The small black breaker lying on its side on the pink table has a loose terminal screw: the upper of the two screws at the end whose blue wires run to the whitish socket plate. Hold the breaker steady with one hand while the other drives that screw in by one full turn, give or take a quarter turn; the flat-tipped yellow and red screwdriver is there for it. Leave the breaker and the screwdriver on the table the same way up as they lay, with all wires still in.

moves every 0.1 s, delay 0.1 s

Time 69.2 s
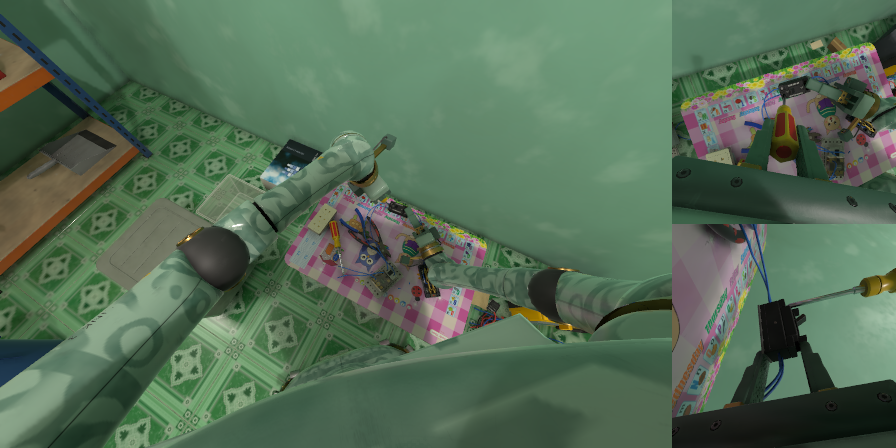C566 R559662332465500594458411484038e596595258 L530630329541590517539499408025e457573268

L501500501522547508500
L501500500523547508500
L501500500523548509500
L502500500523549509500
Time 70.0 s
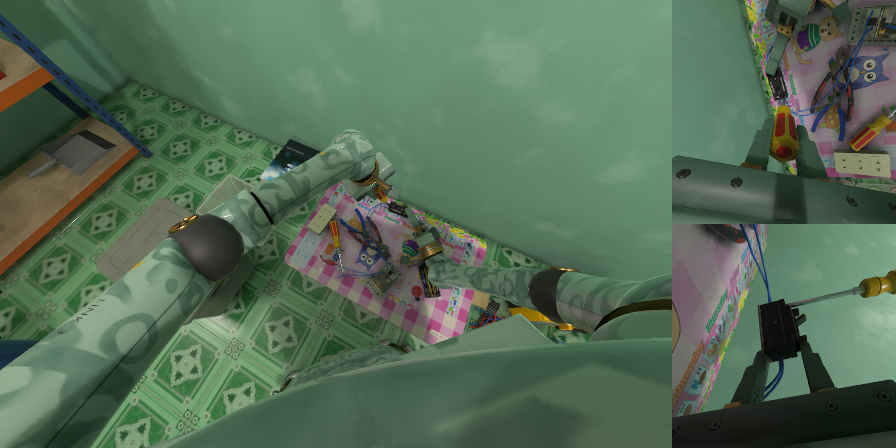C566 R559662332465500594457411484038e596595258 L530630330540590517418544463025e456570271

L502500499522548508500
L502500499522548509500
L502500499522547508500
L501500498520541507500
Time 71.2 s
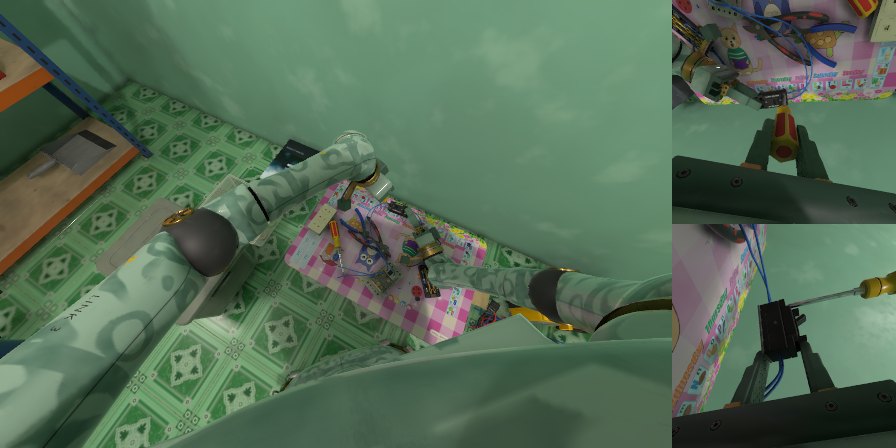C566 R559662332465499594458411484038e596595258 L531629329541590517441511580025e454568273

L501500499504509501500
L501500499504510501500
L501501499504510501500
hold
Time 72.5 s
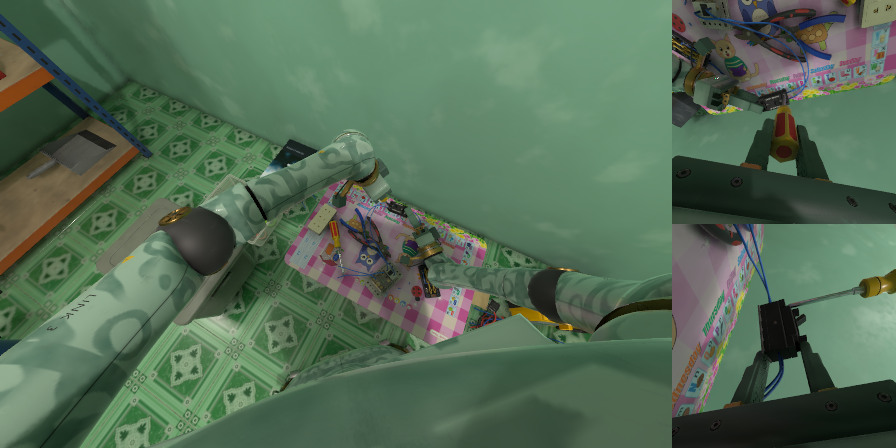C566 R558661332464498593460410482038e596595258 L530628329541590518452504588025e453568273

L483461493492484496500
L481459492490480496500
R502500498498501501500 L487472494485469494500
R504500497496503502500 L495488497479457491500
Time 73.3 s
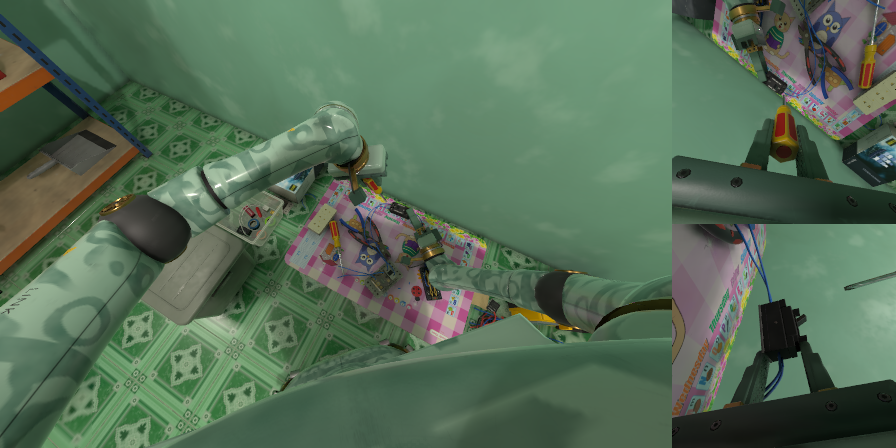C566 R561663330469504595462408491038e599594256 L523612326542589517409542499025e440564275

R504500496496503503500 L500499499477449490500
R504500496496503503500 L499499500477450490500
R504501496496503503500 L500499500477450490500e500500500
R504501496496503503500 L500499499476450490500
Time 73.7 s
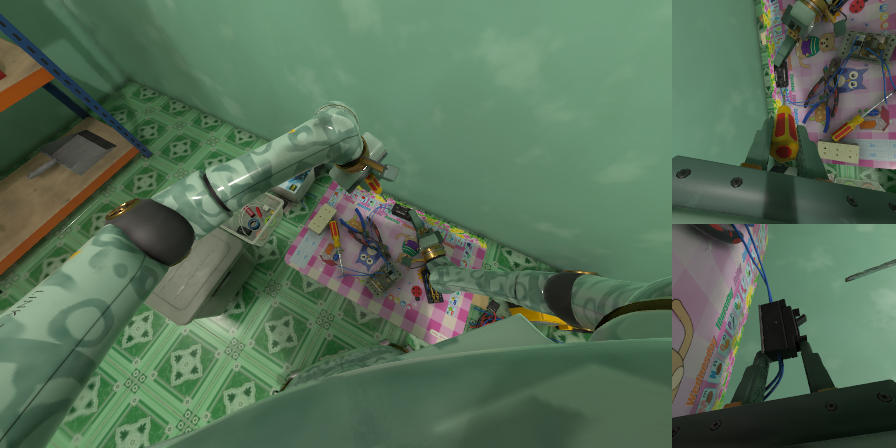C566 R562663329473508596466406499038e601593255 L522612326541589517444540428025e440565275

R503500498 L500499499476450490500
L500499499477450490500
L500499500477449490500
L500499499478453491500
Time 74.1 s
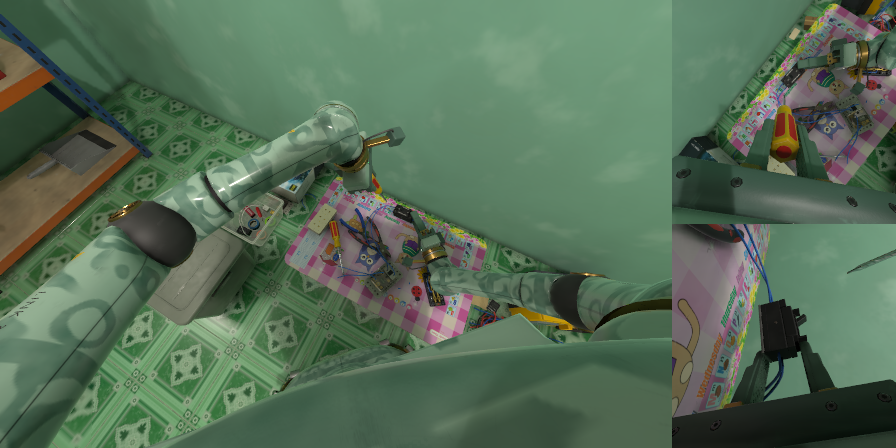C566 R563664328475511596468405502038e602592255 L523612326541589517514513402025e441566274

L500499499486470494500
L500499500495489498500
L500499500499498500500
hold
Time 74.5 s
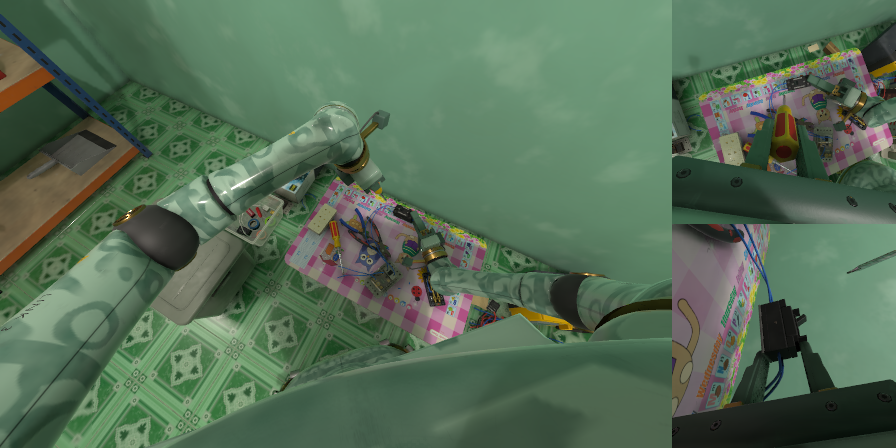C566 R563664328475511596468405502038e602592255 L523612326541589517548495413025e441567274

hold
R501500500495503505500 L497503496496497497500
R502502500489505510500 L494506493491494495500
R502504499487505512500 L492508492489493494500
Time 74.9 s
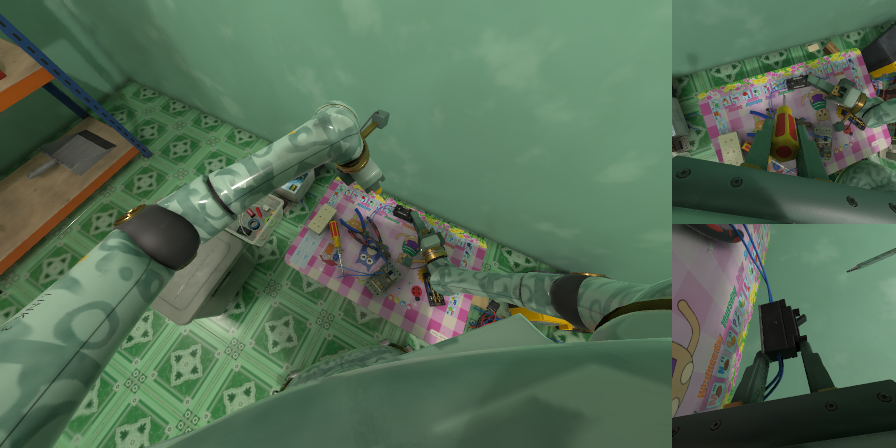C566 R564664328476513596471405505038e603592255 L522613325542589516550492414025e441567274

R503504499487505512500 L493508492490493494500
R502503499487505512500 L493508492490493494500
R502503499488505512500 L493508492489493494500
R502504499488505512500 L493508492489493494500
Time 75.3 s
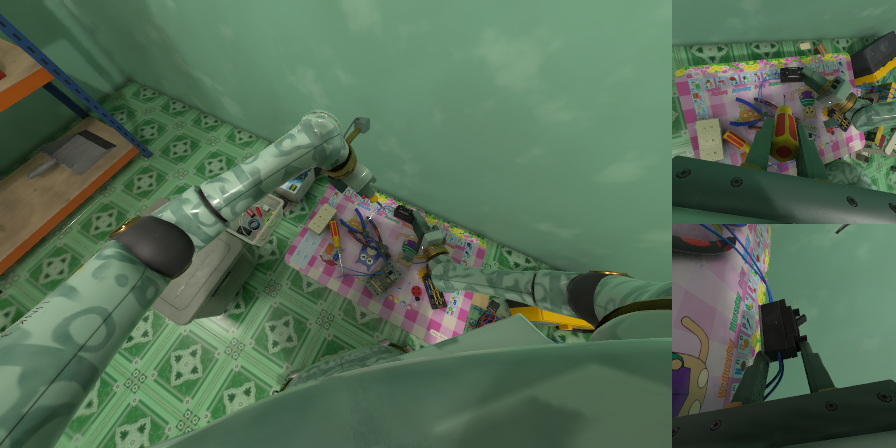C566 R565666328480528594489404526038e607589255 L519616322548587507557475422025e438571271

R502504499487505512500 L492508493489493494500
R502503499487505513500 L493508492490493494500
R502503498487505513500 L493508492490493494500
R502504498488505513500 L493508492490493494500
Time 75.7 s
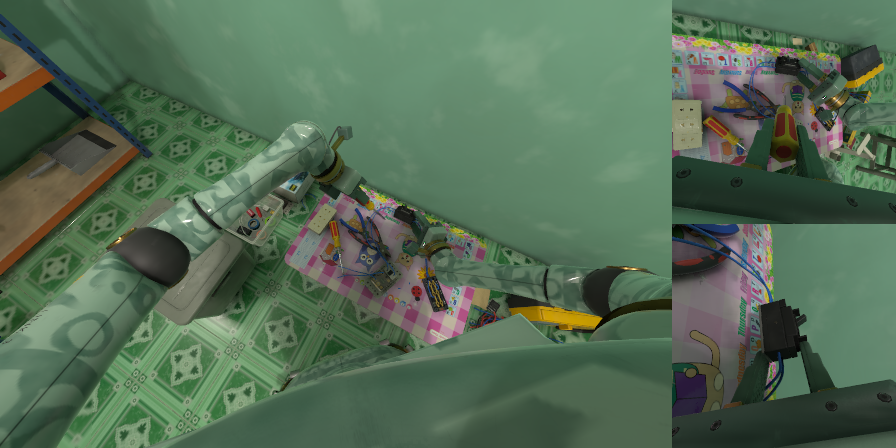C566 R566668327481541589508410543038e611585256 L516620319555583499562458434025e435574268

R502505499488504513500 L493508493489493494500
R502505499488504513500 L493508493489493494500
R502505498488504513500 L492508493489492494500
R502505498488504513500 L493507492490492494500
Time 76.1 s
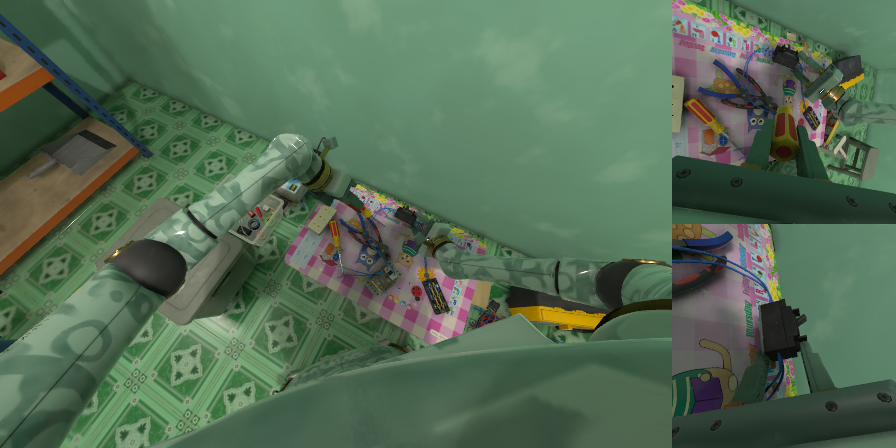C566 R567670327478553582528423557038e614582258 L513624316563577492564443448025e432578265

R502505498488503513500 L493507492490493494500
R502505498488503514500e504493508 L493507493489493494500
R501505498489503514500 L493508493489493494500
R502505498489503514500 L493507493490493494500
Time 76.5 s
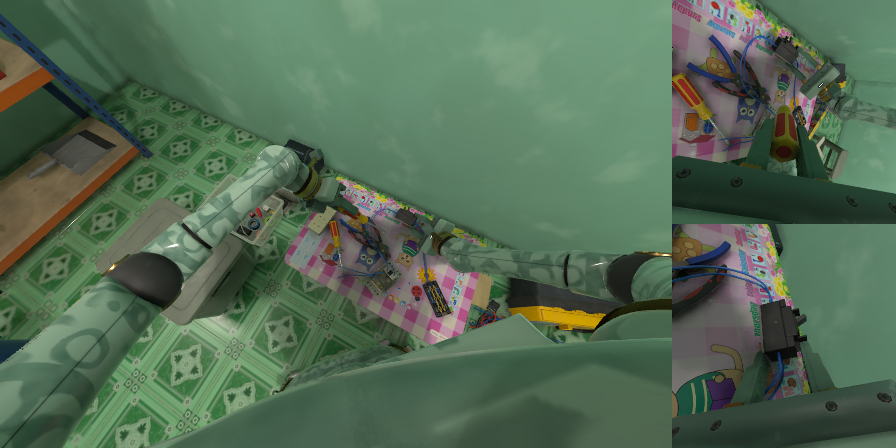C566 R567673326470562573545441568038e616579260 L510627313570570488563431465025e429581261

R501505498489503514500 L493507493490493494500
R501505498489503513500 L493507493489493494500
R501506498490503513500 L493508493489493494500
R502506498490503514500 L492507494490493494500
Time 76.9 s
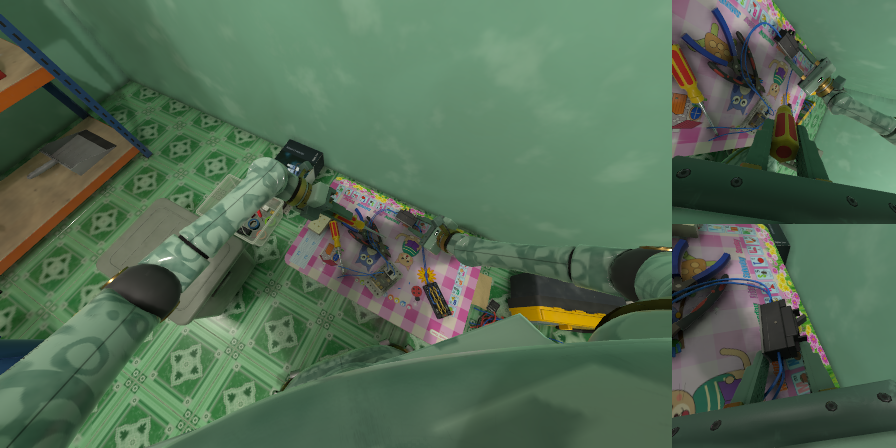C566 R568676325461566564557463573038e616578262 L507631311577562485559421483025e428584257

R501506498490503514500 L493507494490493495500
R501505498491502512500 L496504496494496497500
R501505498492502511500 L499501498
R501505498494501509500
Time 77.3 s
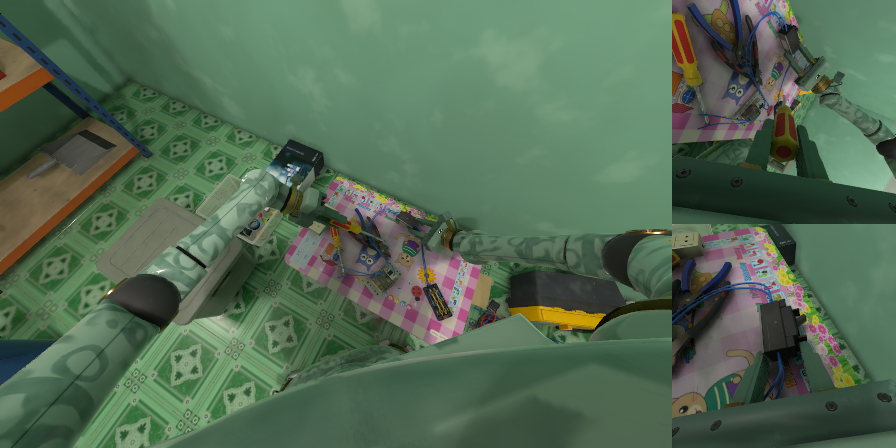C566 R568679325450566557565485575038e615577269 L505634308583554485555416499025e427587254

R500505499495501507500
R498505498496501506500e490502512
R499504499498501505500e489501515
Re493500511
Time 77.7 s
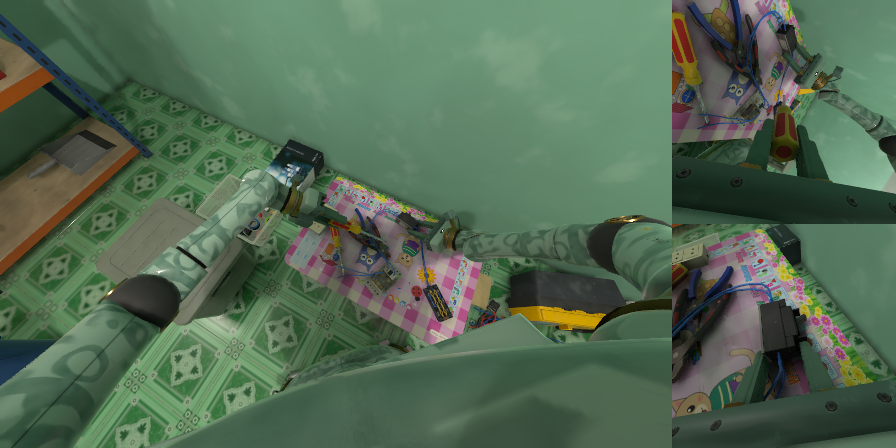C566 R568681324443563552567498574038e611577274 L505634308583554485555416499025e427587254

R501502500499500499500
hold
hold
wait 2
R501501500499500500510
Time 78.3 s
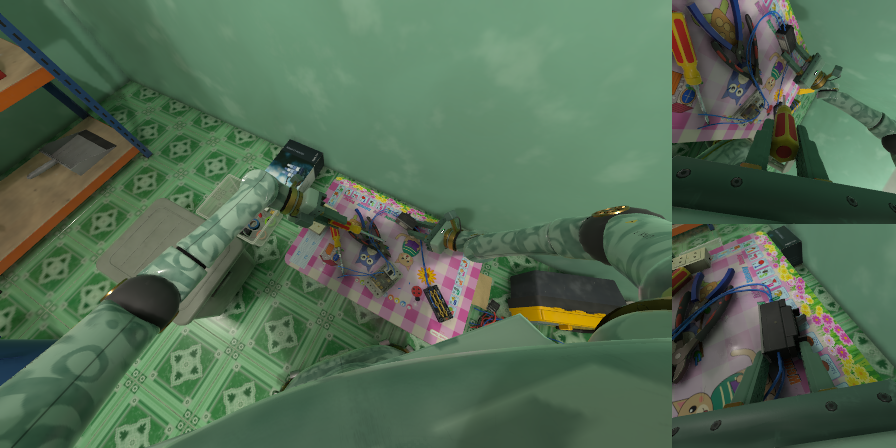C566 R568681324442563552567500574038e609577277 L505634308583554485555416499025e427587254

hold
R500501500500500499500
R500499499
R503491496
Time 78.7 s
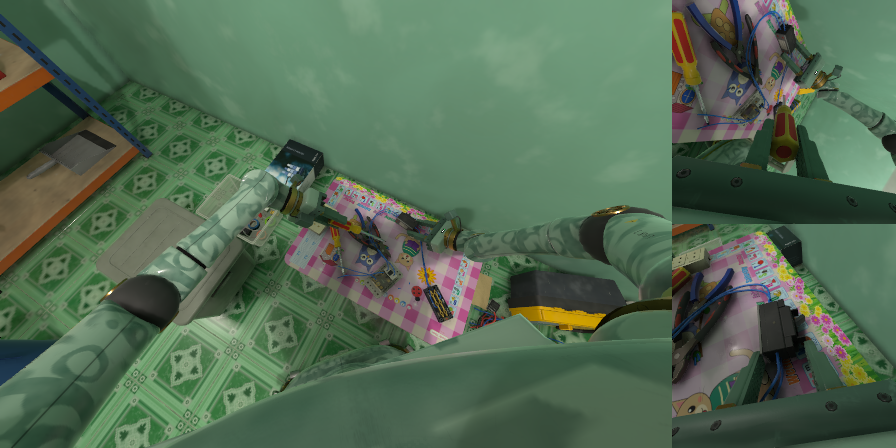C566 R568681324442563552567500575048e609577277 L505634308583554484555416499025e427587254

R505480495
R506469494
R505464494500499500503
R499462492501498500500
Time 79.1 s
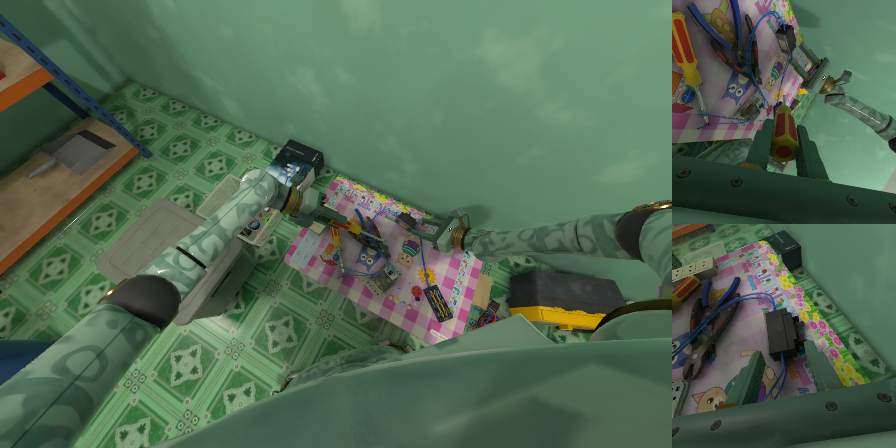C566 R570672322443563552567500574048e616570275 L505634308583554484555416499025e427587254

R490463490502497500500
R479467487504495499500
R470470485506493498500
R465472482506493497500
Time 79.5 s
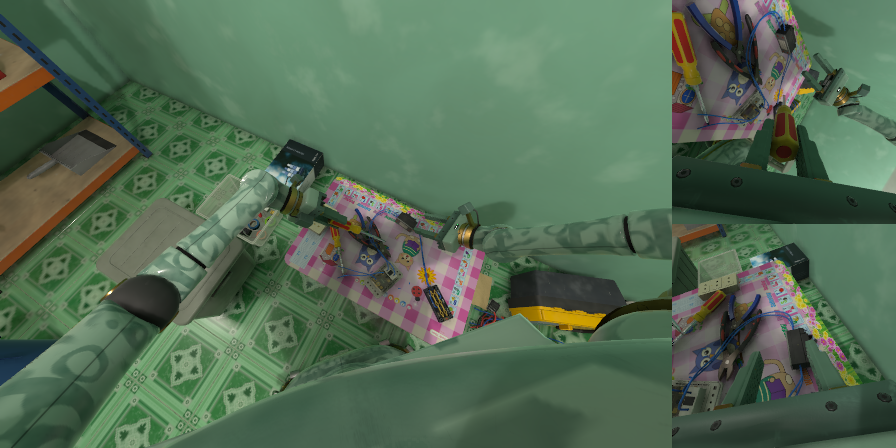C566 R563656317441562552562494578051e626558271 L505634308583554484555416499025e427587254

R463472482506493497500
R463473482506492497500
R463473483507492497500
R463473482507492497500
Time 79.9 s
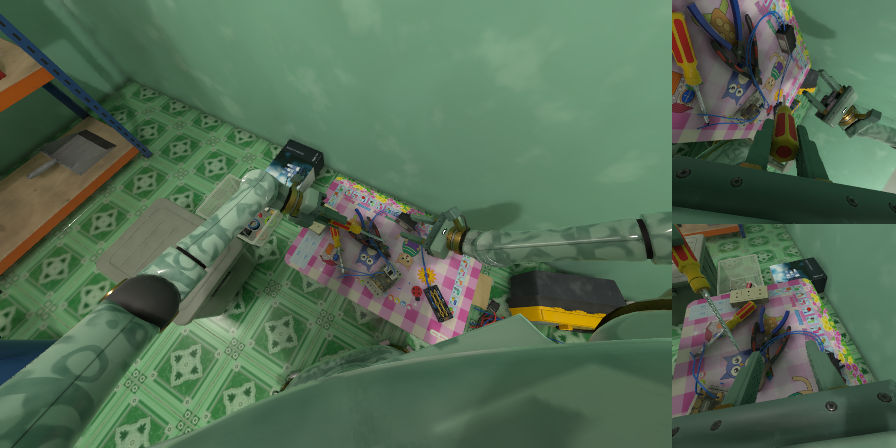C566 R550646311439561551555486583051e627556270 L505634308583554484555416499025e427587254

R464473482506492497497e496499508
R464473483506492497500e494501510
R464473483506492497500
R464474483506493497500
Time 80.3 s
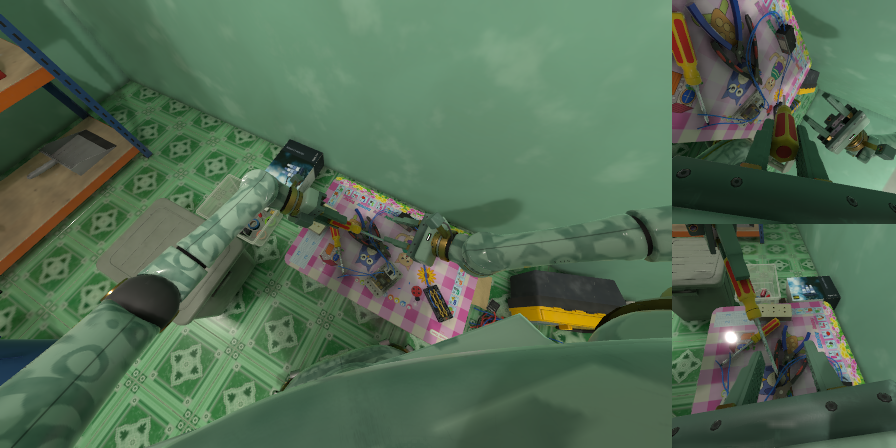C566 R533634303436559549543475587048e625557273 L505634308583554484555416499025e427587254

R466477485506493498500
R468487492505495498500
R473497500503497499500
R484501502
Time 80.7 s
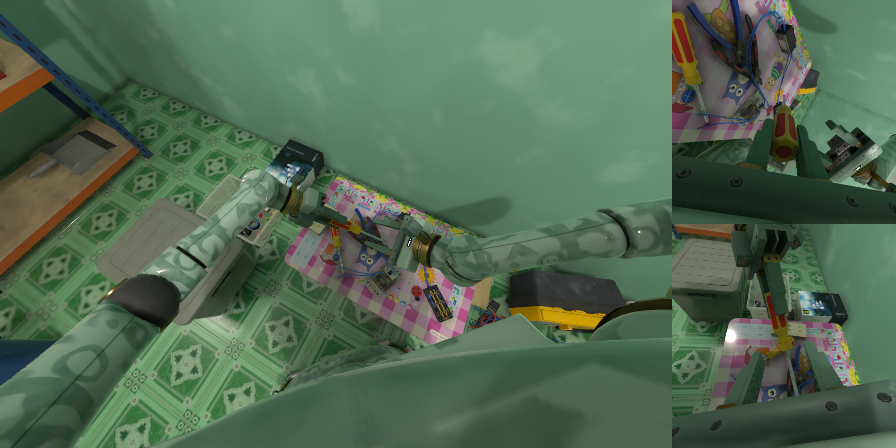C566 R521628299435558548536468588048e622561277 L505634308583554484555416499025e427587254

R495500501501499500500
hold
hold
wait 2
R492507506499500501497
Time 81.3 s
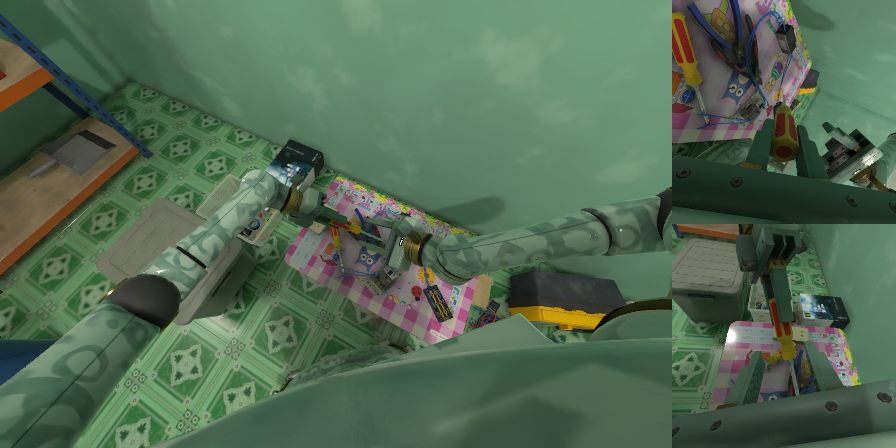C566 R518629300434558548535467588048e619563278 L505634308583554484555416499025e427587254

R484514512
R481516514499499501500
R484514512500499500497
R486512510
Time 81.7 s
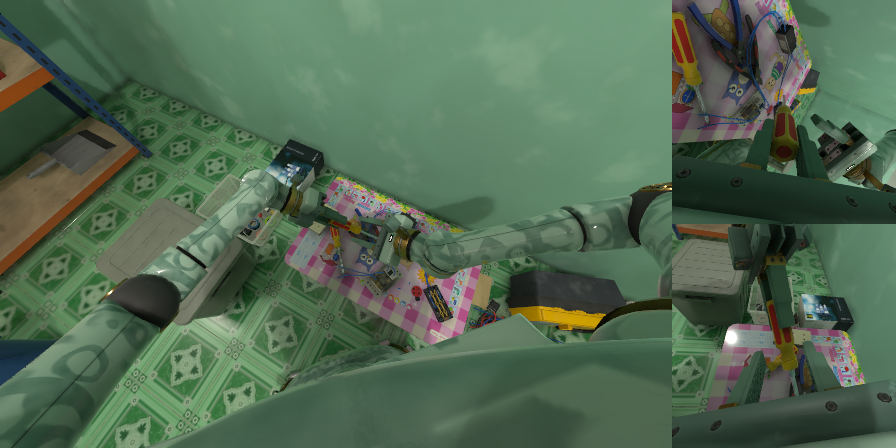C566 R513633304433558547535469588045e614568281 L505634308583554484555416499025e427587254

R488510508500500500500
R493505505
hold
hold
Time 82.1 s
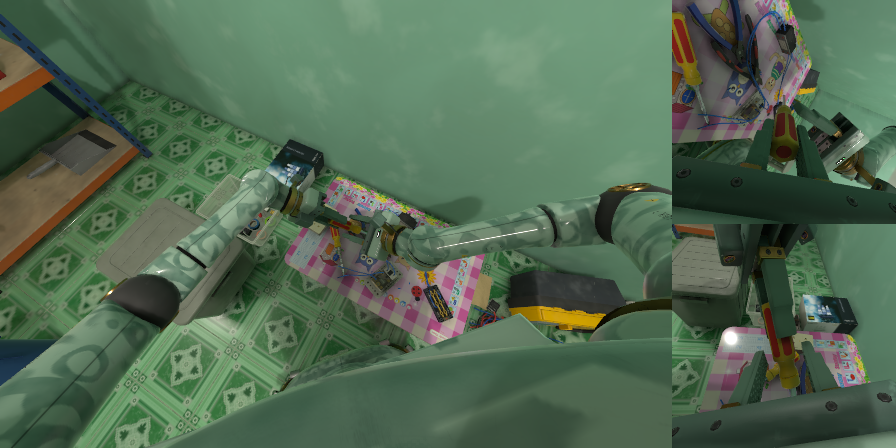C566 R508638308433558547535468588042e609571283 L505634308583554484555416499025e427587254

R500500499500500500460
R500500499500500500460
R500499499500500500460
hold
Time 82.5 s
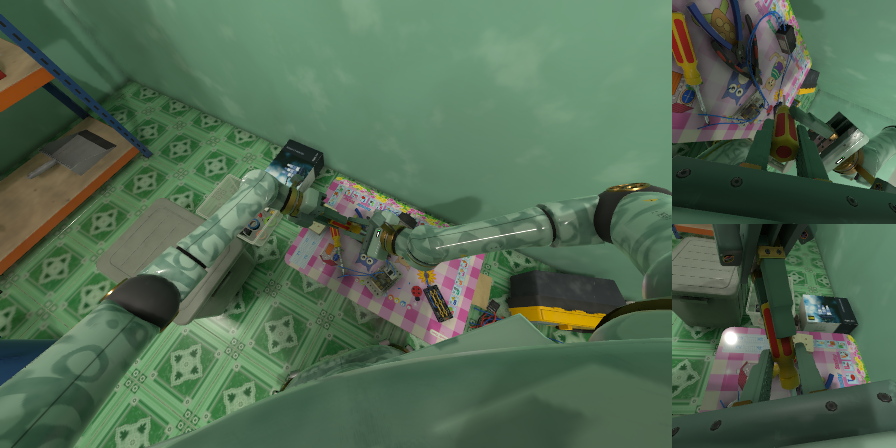C566 R508638308433558547534468588025e609571283 L505634308583554484555416499025e427587254

hold
hold
L500500500501500500524
hold
hold
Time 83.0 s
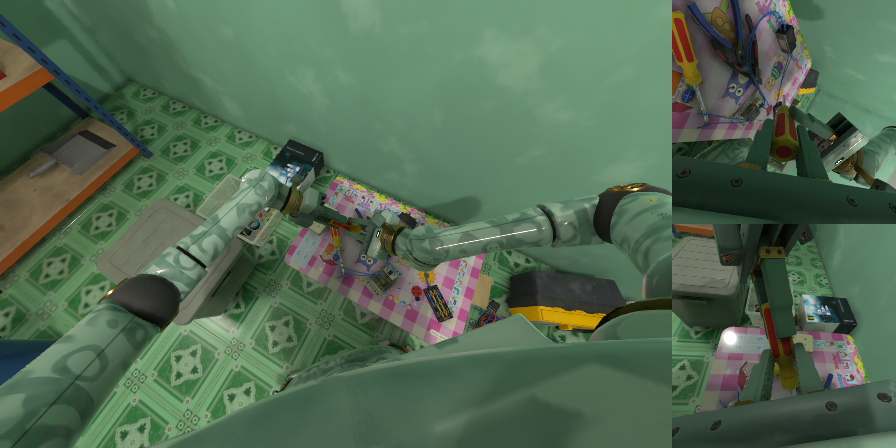C566 R508638308433558547535468588025e609572283 L505634308583554484555416499026e427587254

hold
L493494500500500500505
L481486503
L471481504500500500505
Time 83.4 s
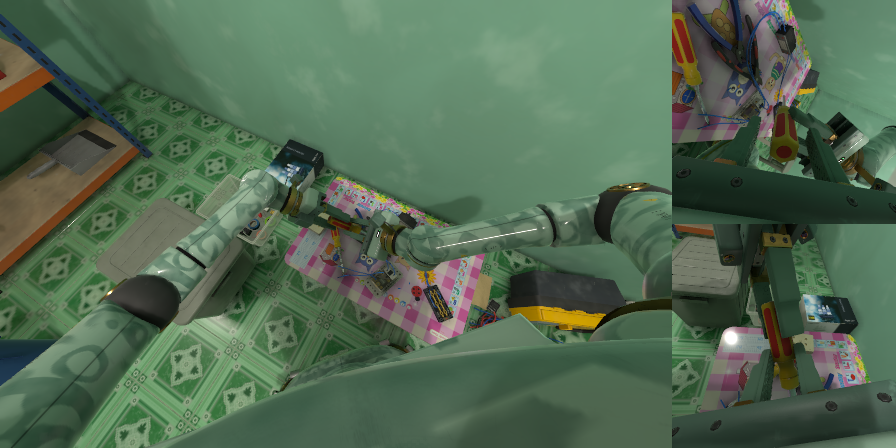C566 R508638307433558547534469588025e609571283 L504633309583554485555416499054e426587254

L468480503
R499502502500503498500 L468481500500500499516
R497507505500509495500 L468482497
R496511508499514493500e479513507 L467485492500500500517
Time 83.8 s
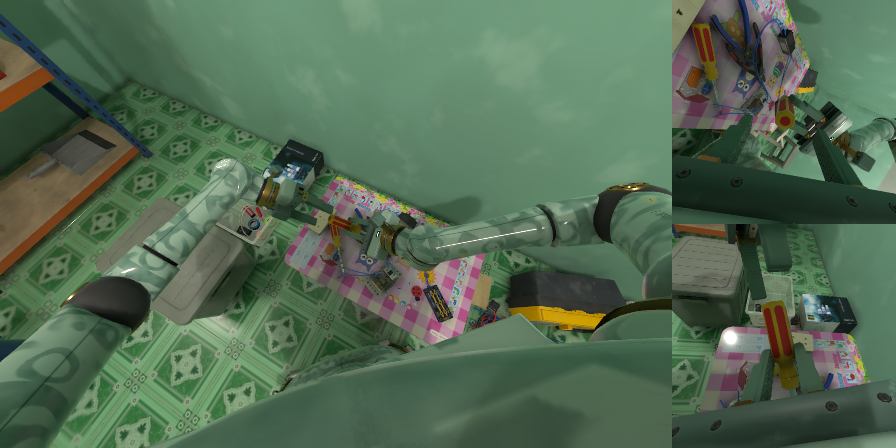C566 R508638308434558548535468588025e608572284 L491625310583554485554416499075e416584253

R496512508499515492500 L466486488
R496511508499515492500 L467487486499501500518
R497511507499515491500 L467487485
R497511507499515491500 L474489489
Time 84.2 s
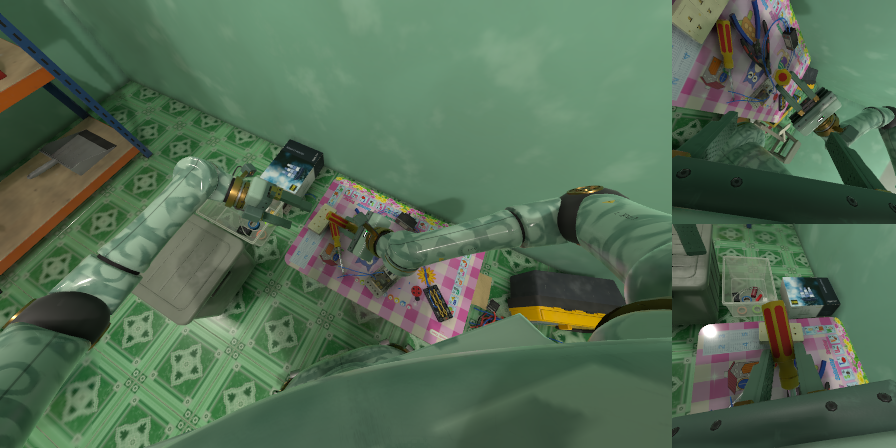C566 R507643311452565558549465580025e599578286 L477620306583554485555416499110e404581247

R497511507500515492500 L488495494
R497514506500514493500
R498516504500512494500
R499519502499509495500 L500499500
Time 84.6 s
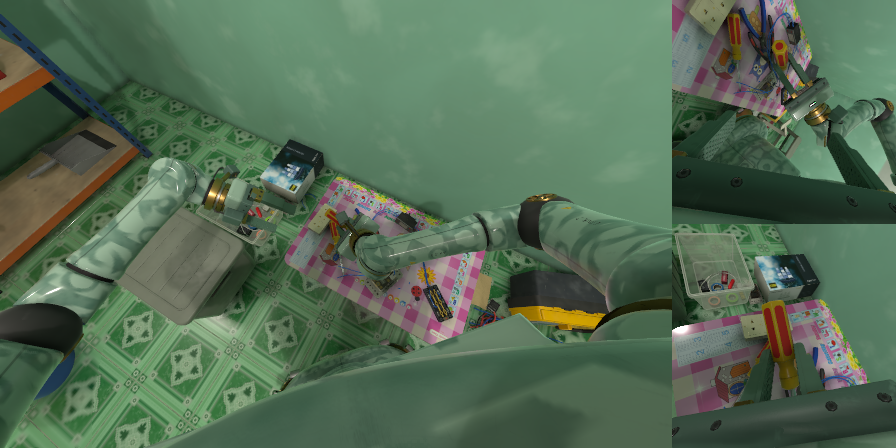C566 R505649314473570566560459569025e588585286 L470617303583554484555416499110e399579244

R500523501499505497500e484509497
R501520500500502499500
R501510500
L500499499
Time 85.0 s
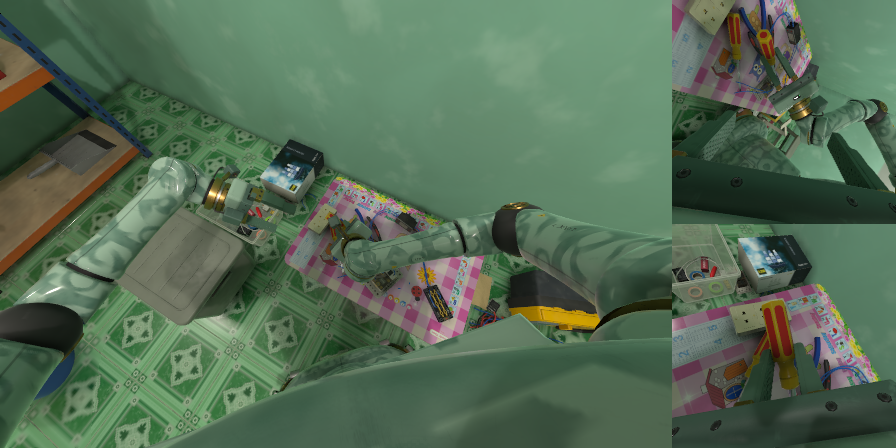C566 R505658315483572567564456563025e581589284 L470617303583554484555416499110e399579244

R500499499
hold
hold
R502513499496498499500
R505526497492496497500
